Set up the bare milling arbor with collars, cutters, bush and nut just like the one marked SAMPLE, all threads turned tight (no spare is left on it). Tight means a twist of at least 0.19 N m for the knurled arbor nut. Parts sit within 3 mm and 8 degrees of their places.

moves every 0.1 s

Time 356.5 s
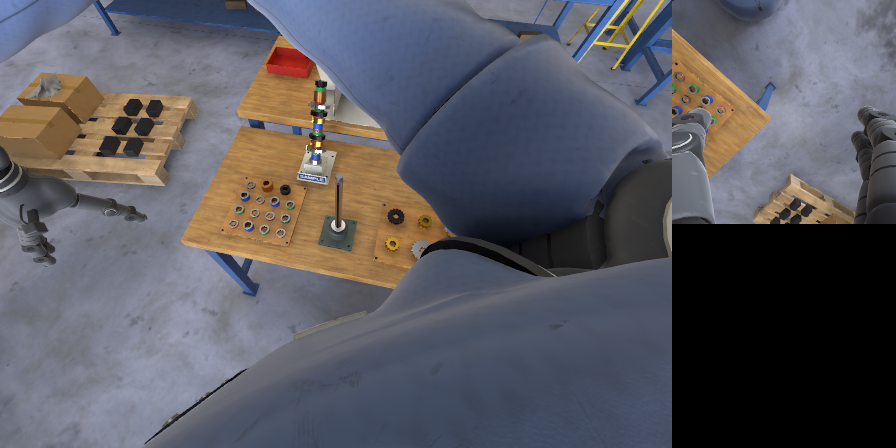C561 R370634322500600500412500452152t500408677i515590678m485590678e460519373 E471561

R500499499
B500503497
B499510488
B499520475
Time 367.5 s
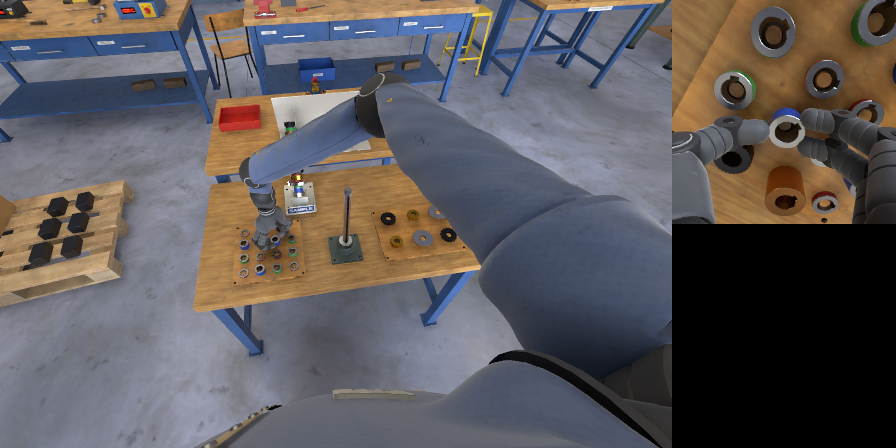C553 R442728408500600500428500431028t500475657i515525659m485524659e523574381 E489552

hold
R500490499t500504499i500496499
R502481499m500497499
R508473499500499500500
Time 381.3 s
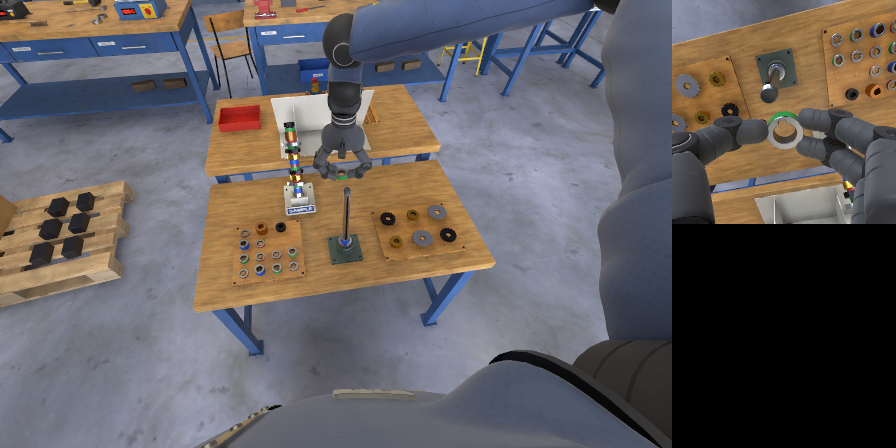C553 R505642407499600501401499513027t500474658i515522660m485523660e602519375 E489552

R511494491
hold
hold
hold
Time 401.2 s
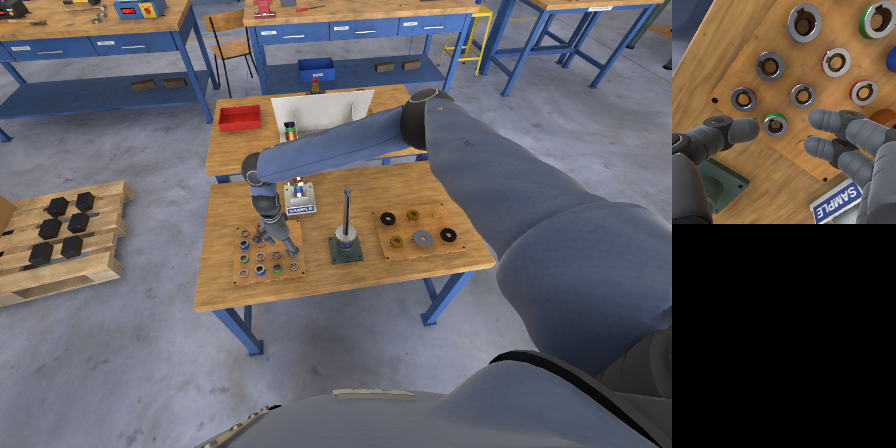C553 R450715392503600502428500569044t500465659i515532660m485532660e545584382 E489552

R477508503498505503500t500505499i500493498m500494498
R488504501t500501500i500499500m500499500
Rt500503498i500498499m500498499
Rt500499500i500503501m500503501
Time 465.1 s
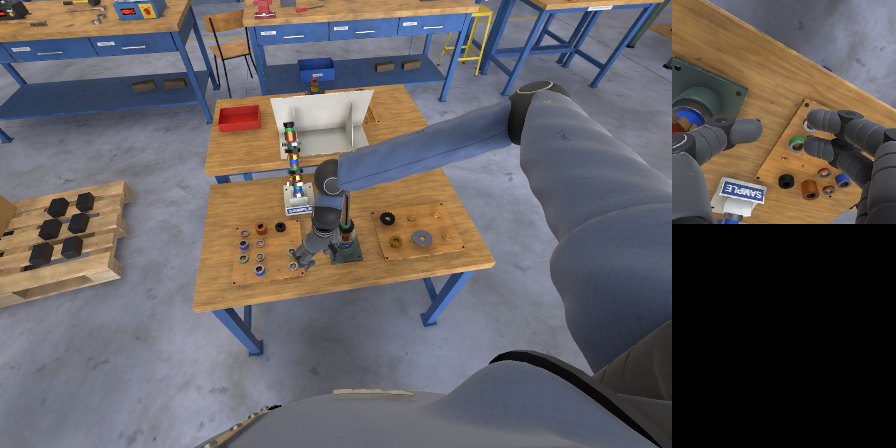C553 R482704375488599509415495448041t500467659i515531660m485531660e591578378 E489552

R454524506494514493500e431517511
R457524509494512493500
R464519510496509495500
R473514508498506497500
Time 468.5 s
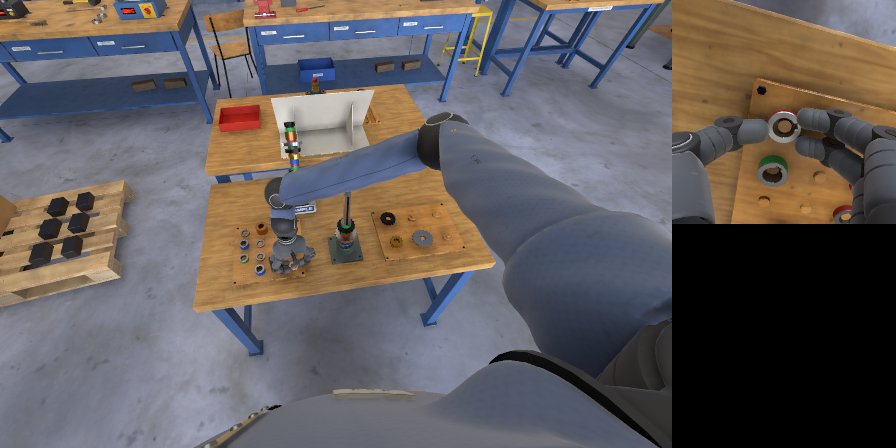C553 R462729381500600500406501467025t500474658i515521660m485522660e557594379 E489552

R501482499500498500500
R503472500500495500500m500497499
R507460503500490500500
R511452505500486500500t500503499e514464509
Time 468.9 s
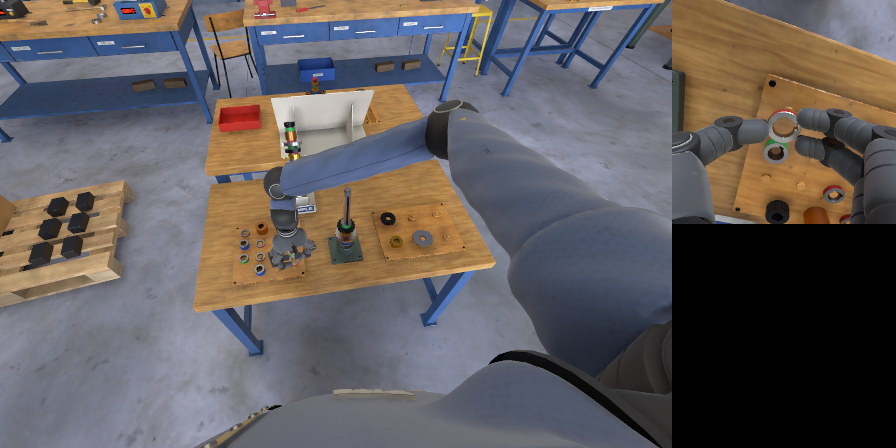C553 R464717381500600501409500459025t500474658i515521660m485522660e561586381 E489552

R514450506500484499500i500498499
R516449507500482499500t500504499
R515450507499481499500
R516452507499481499500e519463503
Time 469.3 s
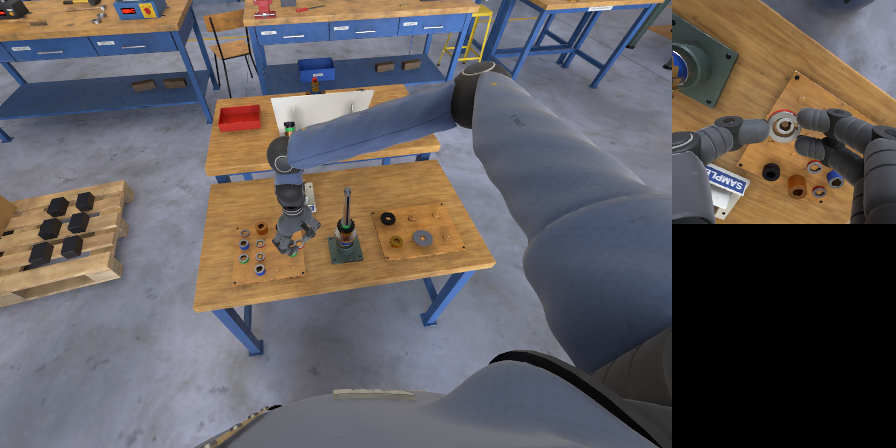C553 R470695385500600501423501437025t500474659i515521660m485522660e570569384 E489552

R516454506499481499500e518463502
R517455506500482499500e520465500
R517455506500482499500e519466499
R517455507500481499500
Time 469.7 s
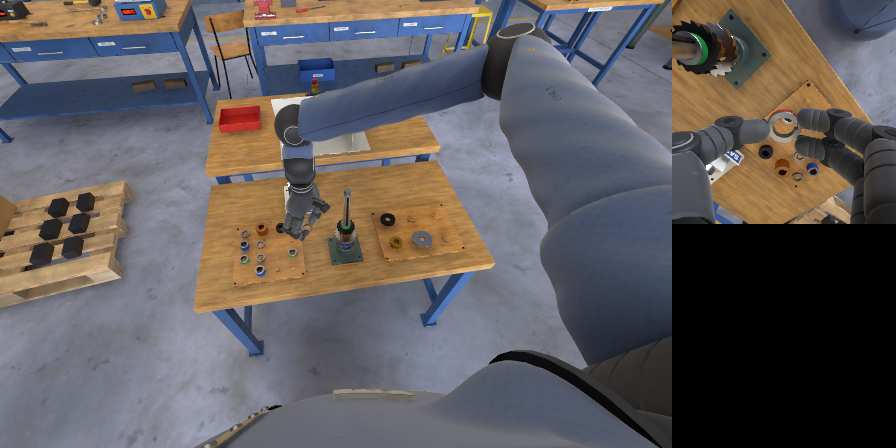C553 R478676388500600501444501417025t500474659i515521660m485522660e578553384 E489552

R518457506499481499500
R521454509499481499500
R525456510499481499500
R528458512500482499500e530469490
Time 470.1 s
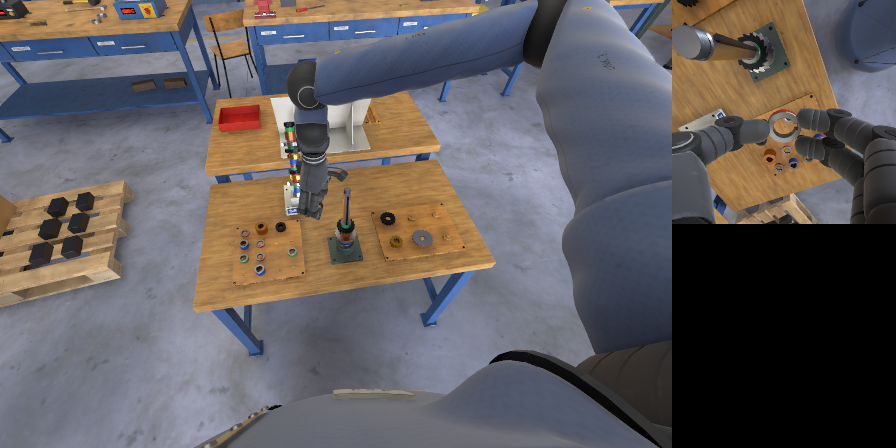C553 R488656392500600501471500404025t500475659i515521660m485522660e590539382 E489552

R531463515500484499500e530472489
R532467517500485499500e529477488
R528475515500488500500e523469487
R522483511500492500500e514465488
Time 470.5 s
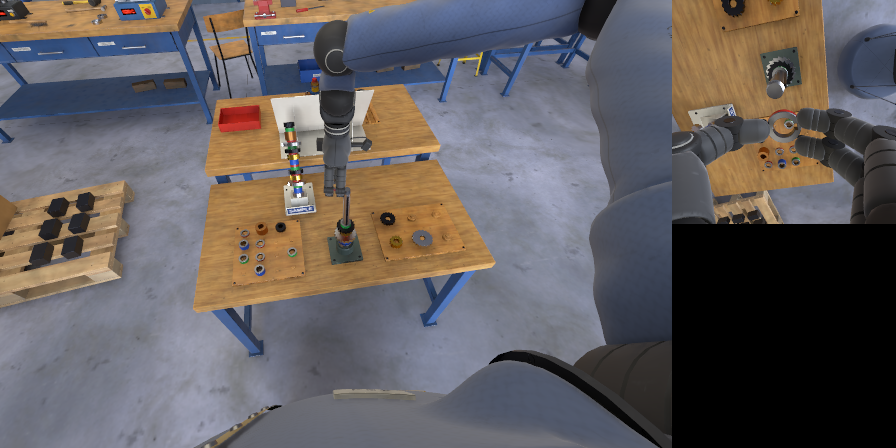C553 R501642399499600501493501400025t500475659i515521660m485522660e602525376 E489552

R511489505e506478493
R502496500
R499499499500500499500
R499499499
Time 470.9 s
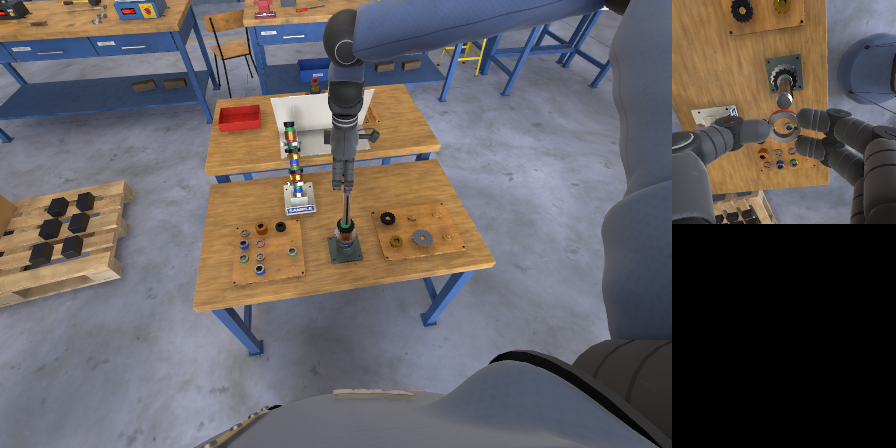C553 R505640401499600501496501400025t500475659i515521660m485522660e603519374 E489552

R500500499
R504507499500500499500
R508515498
R507517499501500499500
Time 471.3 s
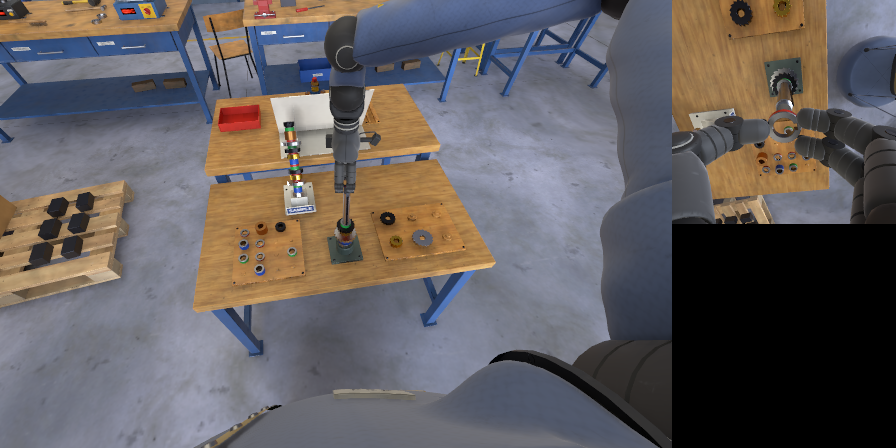C553 R507643401501600500496500400025t500475659i515521660m485522660e604521375 E489552

R504517499
R501515498
R500513499
R499513499
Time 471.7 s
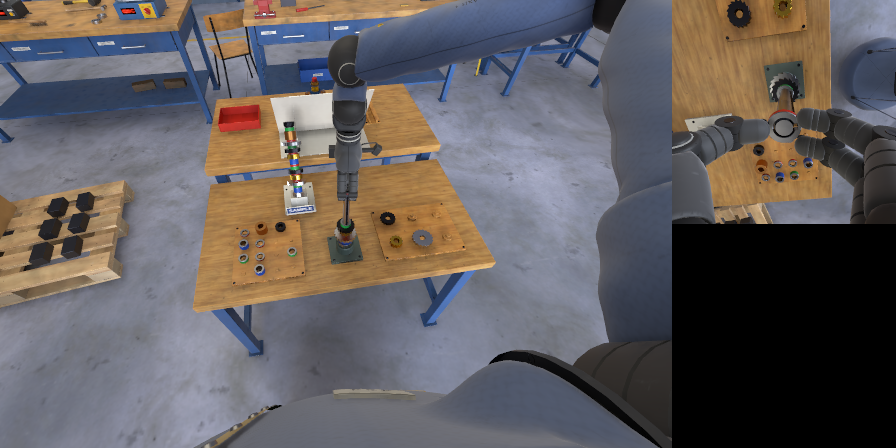C553 R508651401501600501496501400025t500475659i515521660m485522660e603525375 E489552

R499513498500500501500e501508501
R500510499499500505500
R500504499497500511500
R501501499496500516500
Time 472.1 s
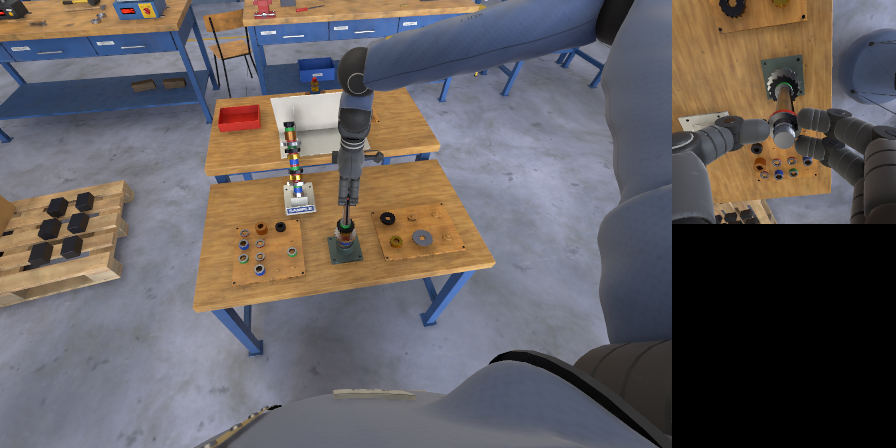C553 R508656401494600499496498400025t500475659i515522660m485522660e610530374 E489552

R502500499495500518500
R502500499495500519500
R501500499495500519500
R500499499495500518500
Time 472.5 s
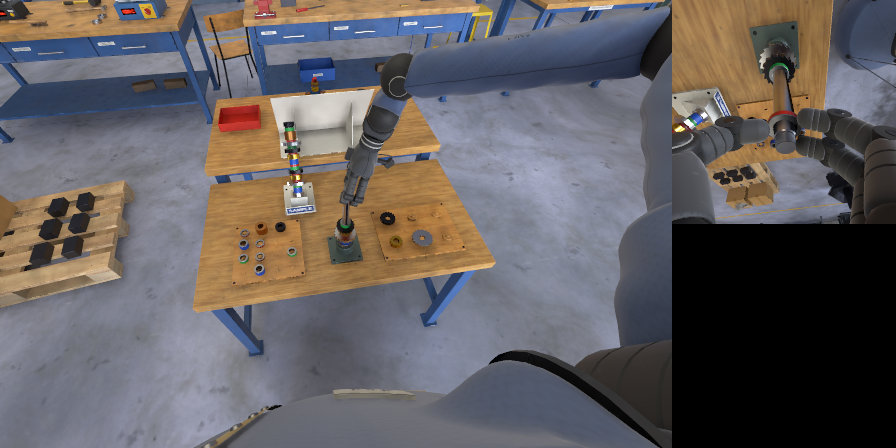C553 R508657401467594492498490400025t500475659i515522660m485522660e629540364 E489552

R500499499495500517500
R500500499496500513500t500503498e523514485
R500500499498500507500m500499500
R498500499500500500500
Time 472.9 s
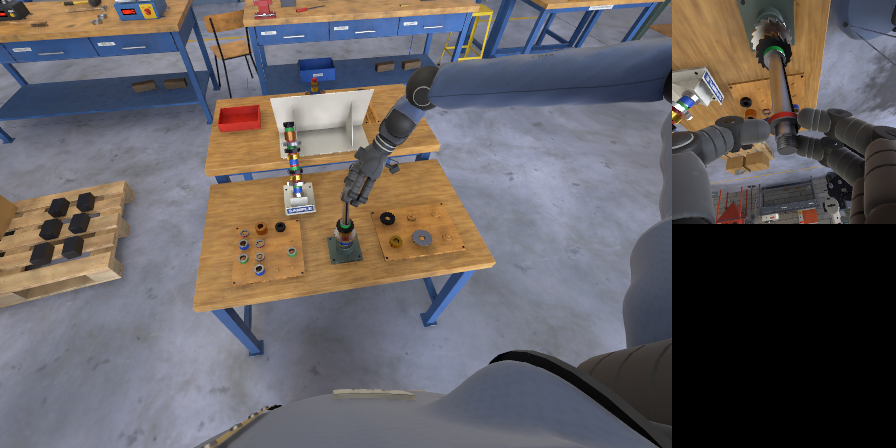C553 R508657401450586487500485401024t500475659i515522660m485521660e638546358 E489552

R498504499502500495500
R498517498502500495500
R498531498501500497500i500496499
R499541499m500497499
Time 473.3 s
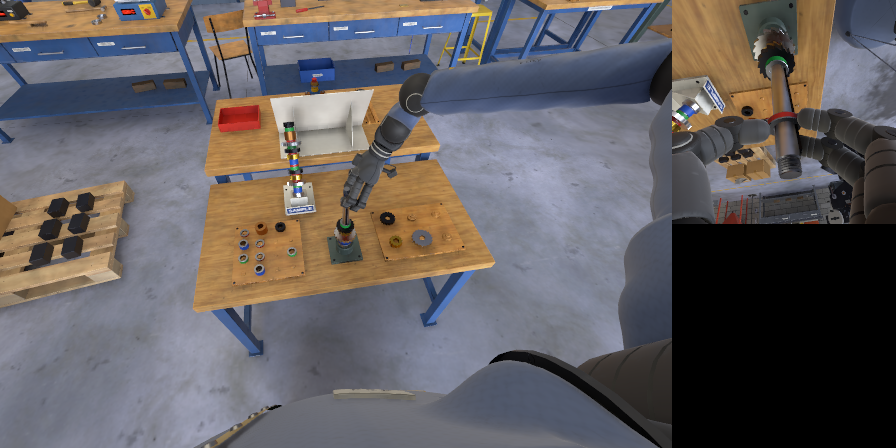C553 R508665401456589488500487401024t500475658i515522660m485521660e635548361 E489552

R499543499
R499540499e491521506
R499535498e491518506
R499526498
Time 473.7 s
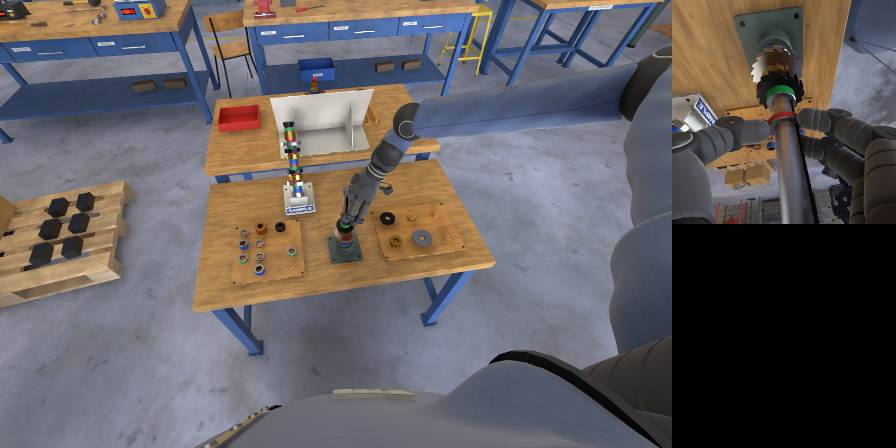C553 R508682401456589488500486401024t500475658i515522661m485521660e631556363 E489552

R499516499
R499507499
hold
hold
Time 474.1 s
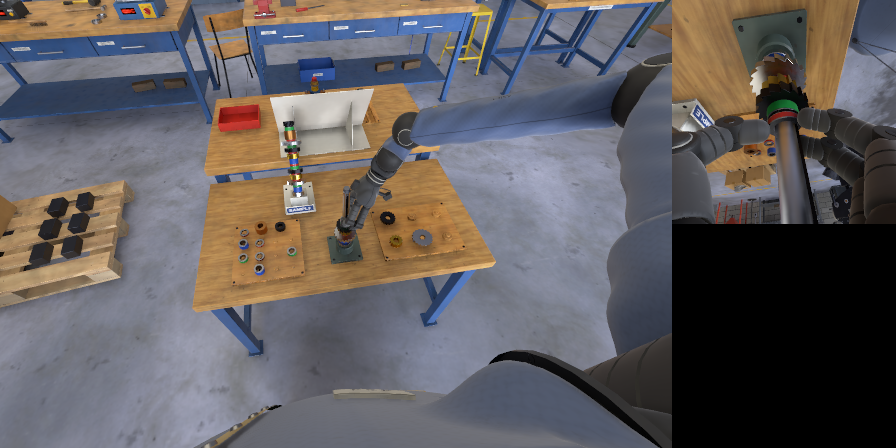C553 R508686401456589488500487401024t500475658i515522661m485521660e630559363 E489552

R499500499500500499500t500502499i500497498m500498499
Rt500501500i500499500m500499500
Rt500499500i500501500m500501500
Rt500497500i500502500m500502500
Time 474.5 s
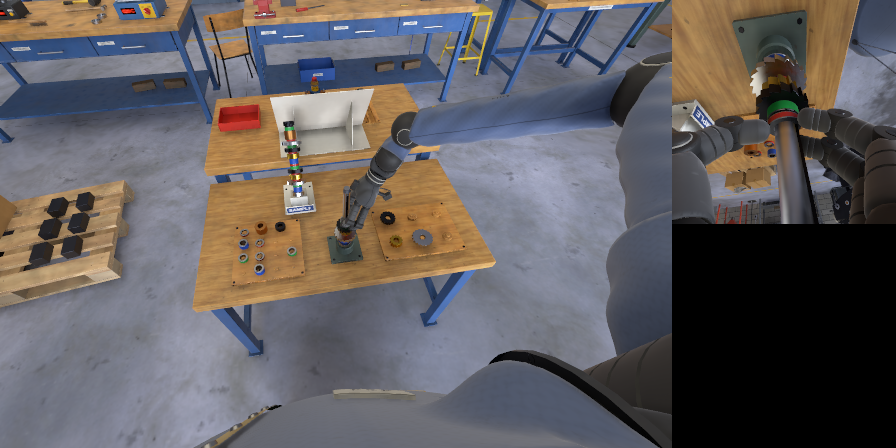C553 R508687401457589488500487401024t500475658i515522661m485521660e630559364 E489552

Rt500496500i500504500m500504500
Rt500495500i500505500m500505500
R499498498t500498500i500505500m500505500
hold
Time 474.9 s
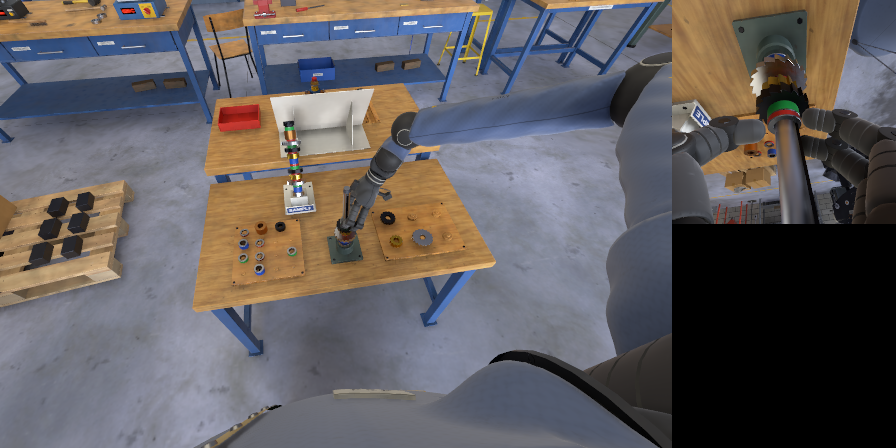C553 R508687401456589488500487401034t500470658i515527661m485526660e630559364 E489552

Ri500501500
hold
Rt500500501
hold
Ri500500499
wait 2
R507495492500501499500t500497500i500503500m500503500
